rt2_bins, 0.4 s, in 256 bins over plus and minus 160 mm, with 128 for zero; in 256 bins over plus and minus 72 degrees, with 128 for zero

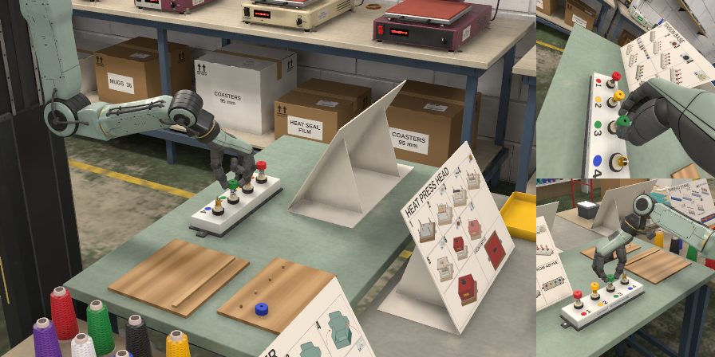R 461 196 99, -1 0 -100, 46 89 -1, 19, tips 19 38 149, 31 76 150, 8 76 150, -14 50 69. Base. Camera 1587 -1248 988, -52 74 -43, 82 57 -2

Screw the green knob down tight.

0 127 129 128 128 128 82 245 128 128 128 128 128 128 128 128 128 128 129 127 128 128 128
